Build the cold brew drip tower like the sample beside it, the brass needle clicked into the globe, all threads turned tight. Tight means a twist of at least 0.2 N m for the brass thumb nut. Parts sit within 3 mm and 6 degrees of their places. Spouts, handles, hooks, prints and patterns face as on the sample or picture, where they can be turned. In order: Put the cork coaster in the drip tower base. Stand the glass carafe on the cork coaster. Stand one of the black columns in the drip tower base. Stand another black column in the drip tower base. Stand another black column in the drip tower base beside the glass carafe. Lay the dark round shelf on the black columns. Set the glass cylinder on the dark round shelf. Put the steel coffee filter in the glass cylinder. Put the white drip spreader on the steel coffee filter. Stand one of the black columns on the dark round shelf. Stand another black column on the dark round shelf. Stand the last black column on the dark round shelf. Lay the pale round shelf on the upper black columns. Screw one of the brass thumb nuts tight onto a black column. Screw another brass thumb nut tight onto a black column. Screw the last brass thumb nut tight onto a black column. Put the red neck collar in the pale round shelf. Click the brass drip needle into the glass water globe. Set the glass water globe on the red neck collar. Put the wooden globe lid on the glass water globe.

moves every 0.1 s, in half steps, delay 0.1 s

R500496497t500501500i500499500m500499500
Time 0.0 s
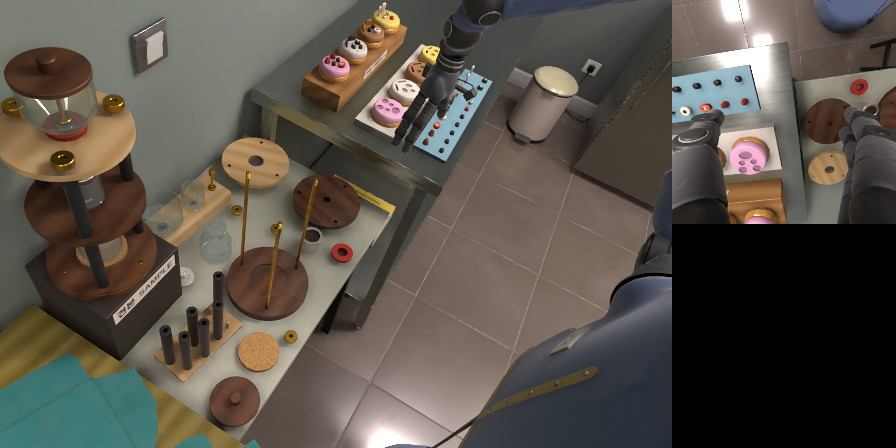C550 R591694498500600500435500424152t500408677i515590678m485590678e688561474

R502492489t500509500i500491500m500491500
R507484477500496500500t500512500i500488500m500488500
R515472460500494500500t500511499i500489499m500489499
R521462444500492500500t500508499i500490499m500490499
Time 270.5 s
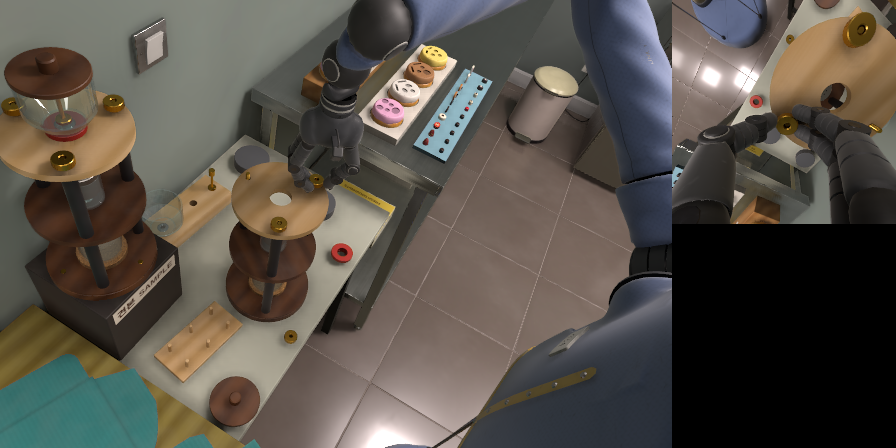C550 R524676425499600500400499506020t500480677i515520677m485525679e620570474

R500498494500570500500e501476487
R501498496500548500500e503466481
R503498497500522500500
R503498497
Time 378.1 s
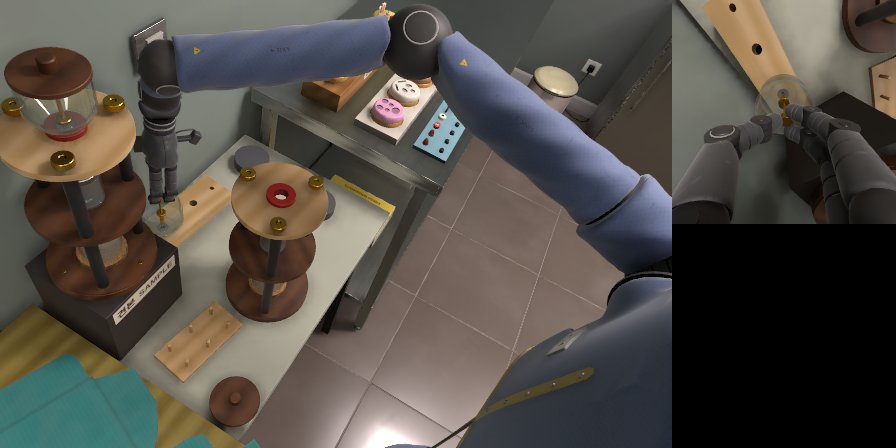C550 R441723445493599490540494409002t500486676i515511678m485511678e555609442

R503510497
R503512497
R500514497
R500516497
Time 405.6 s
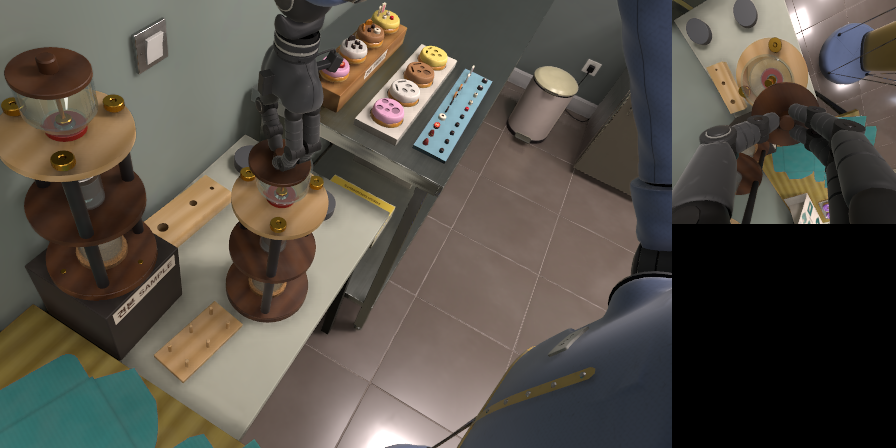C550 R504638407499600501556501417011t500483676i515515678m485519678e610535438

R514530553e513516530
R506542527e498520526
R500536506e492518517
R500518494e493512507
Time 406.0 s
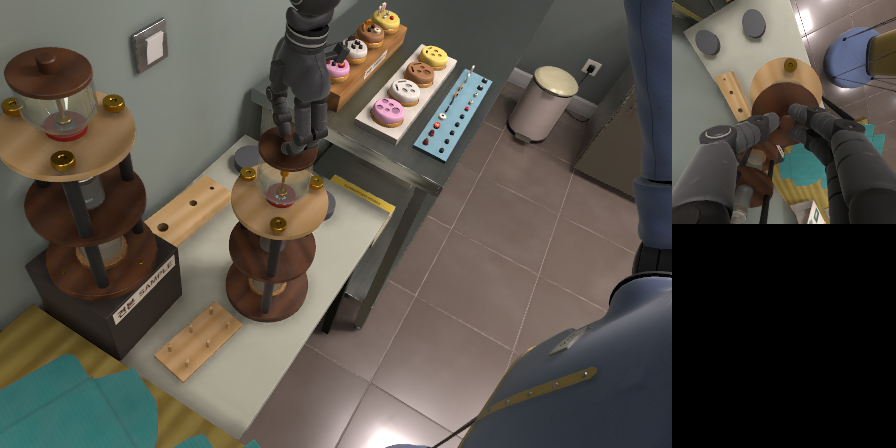C550 R507644418499600501556502417011t500483676i515515678m485518678e615536443

Re497506503
R503496494
hold
R500500497
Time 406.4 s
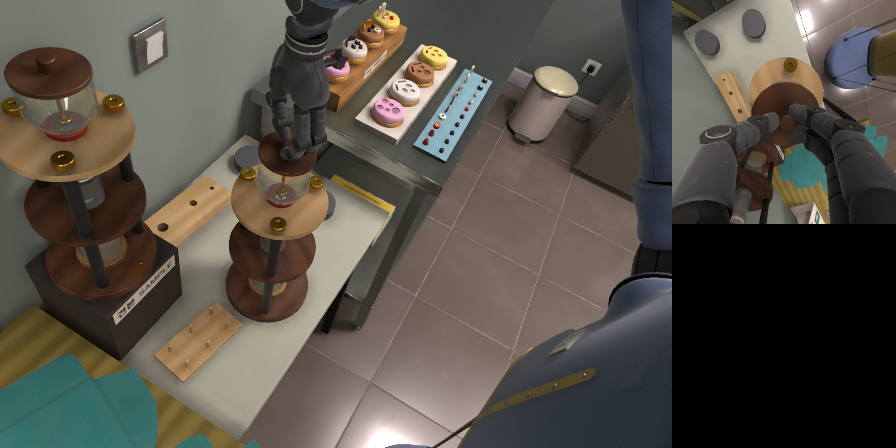C550 R507646417499600502555502417011t500483676i515515678m485519678e614537443

R500506497499500499500
R500512494
R501514496
R501512496
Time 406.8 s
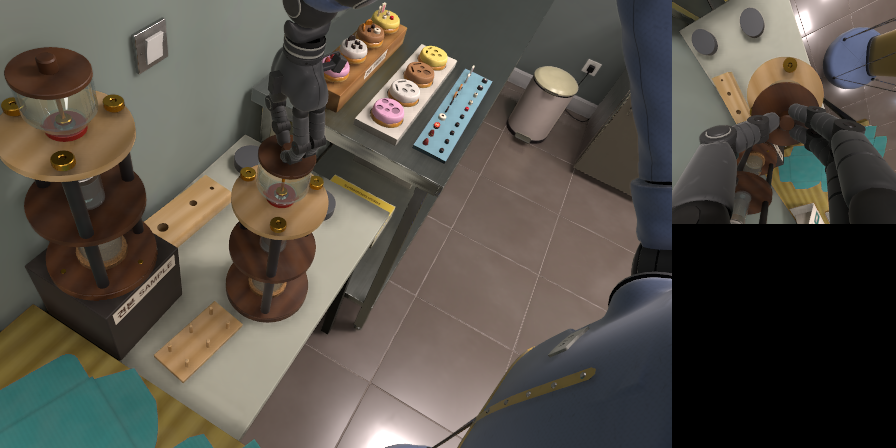C550 R507649417499600501556501417011t500483676i515515678m485518678e613539445

R500510497
R500508497
R500504497
hold
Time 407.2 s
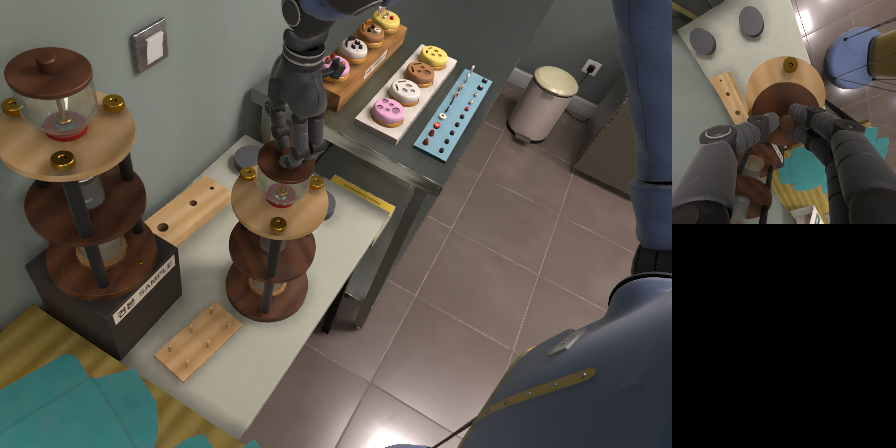C550 R507651417499600501556502417011t500483676i515515678m485518678e613540446

hold
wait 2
R500498494
hold
hold
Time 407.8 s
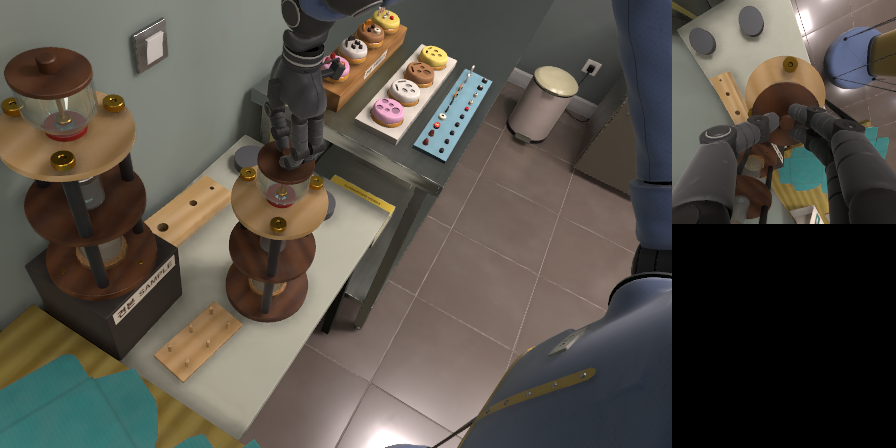C550 R507651417499600501556501417011t500483676i515515678m485518677e612540446

R501498496
hold
hold
hold
R500498500
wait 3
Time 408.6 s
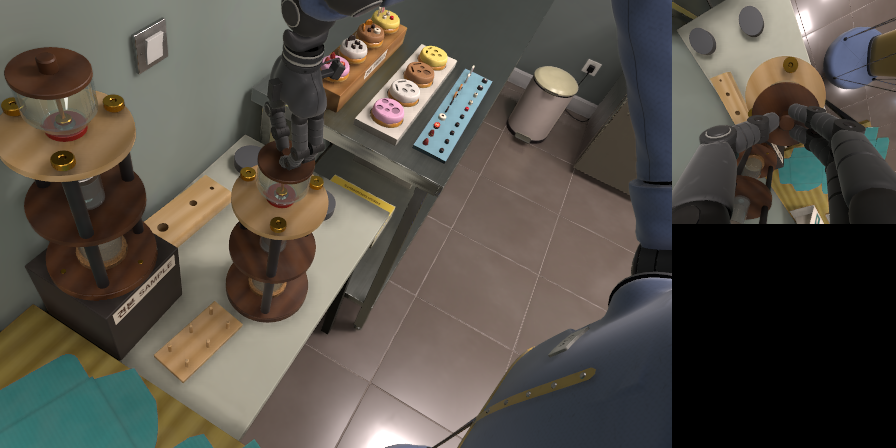C550 R507651417499600501556501417011t500483676i515515677m485518677e612540446

Rt500504499i500498499m500496499
R501496496t500501500i500499500m500499500
Rt500499500i500502500m500502500
Rt500497500i500503500m500503500
Rt500496500i500504500m500504500
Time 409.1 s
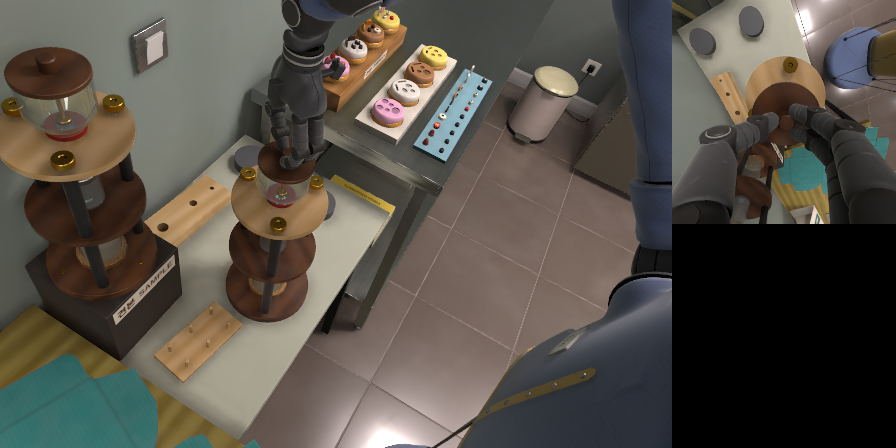C550 R507651417499600501556501417015t500481677i515516678m485520678e613540446

Ri500504500
Rt500497500i500504500
Ri500504500m500500499
Rt500498500m500499500
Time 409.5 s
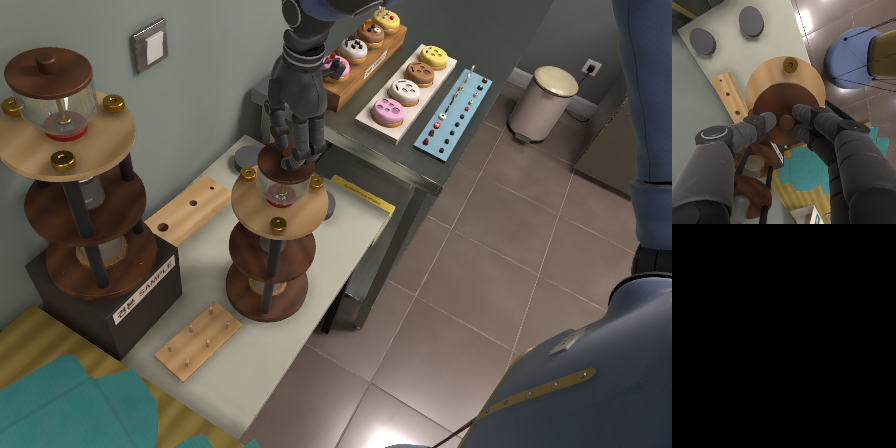C550 R507651417499600501556502417022t500477677i515520678m485523678e613540446

Rm500500501
Rm500500501
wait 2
R498478496t500492500i500508500m500508500
R498458496t500483500i500517500m500517500
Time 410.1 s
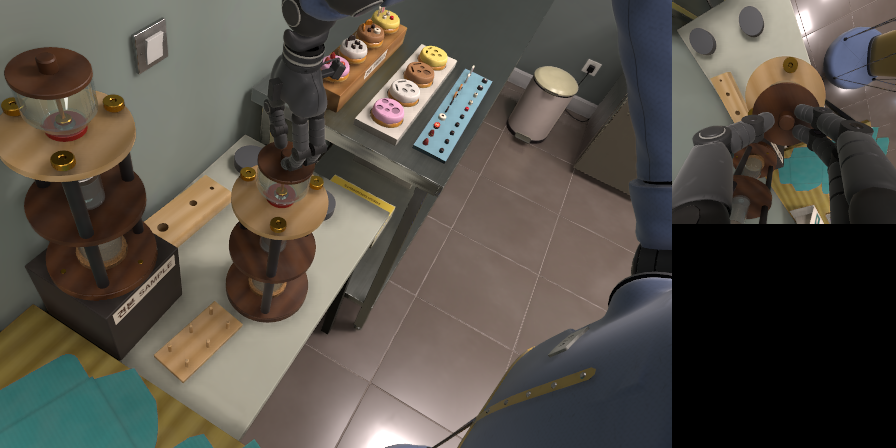C550 R507651417499600501556502417025t500476677i515523678m485523678e613540446

R501436496t500477500i500523501m500524500e513472477
R503422494t500475499i500525500m500525499e517464469
R501416496t500483500e514466467
R500420497t500491500e511470467
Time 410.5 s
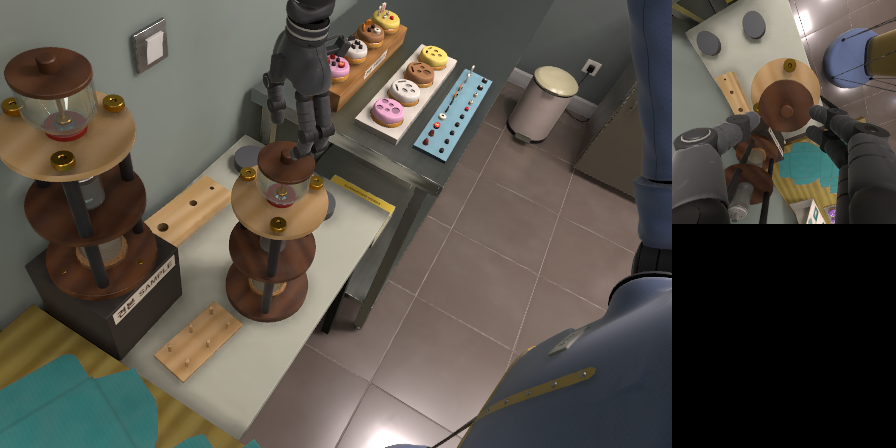C550 R507638417499600501555502417071t500452677i515546679m485546679e616534441

R500438497m500504500e507478471
R500458497e502486480
R500478497i500501500e498494490
R500492497e496500499
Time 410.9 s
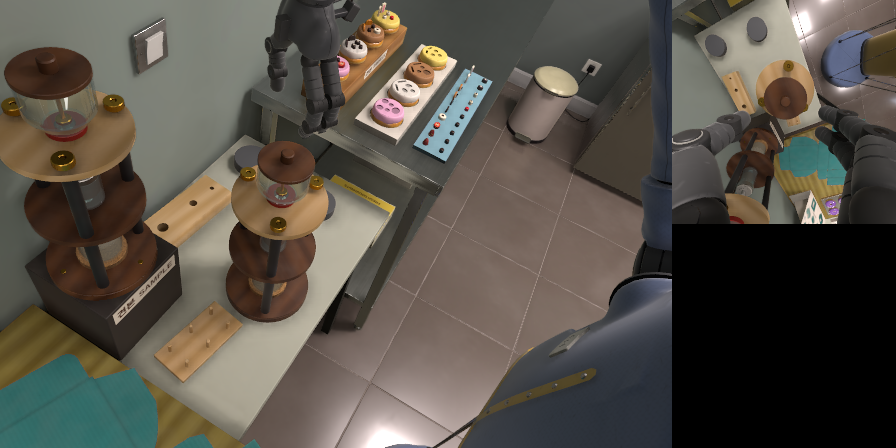C550 R507625417499600501556501417089t500444677i515555678m485555678e619528434

Re496502502
hold
hold
hold
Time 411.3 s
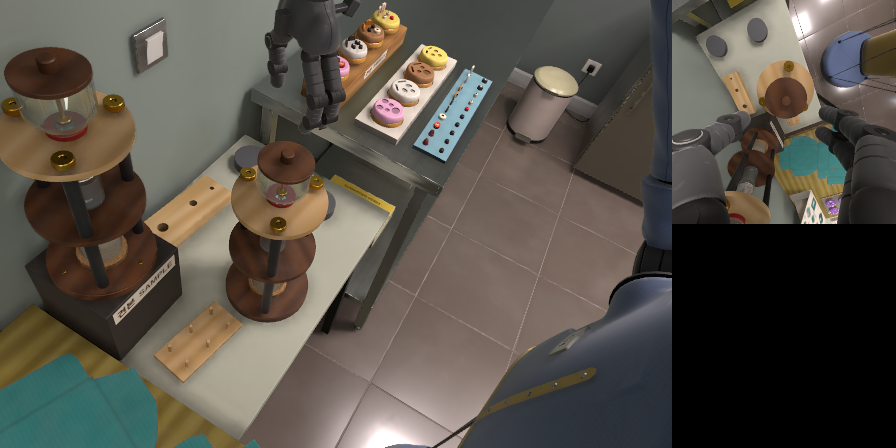C550 R507624417499600501555501417089t500443677i515555678m485555678e619528434

hold
hold
hold
hold
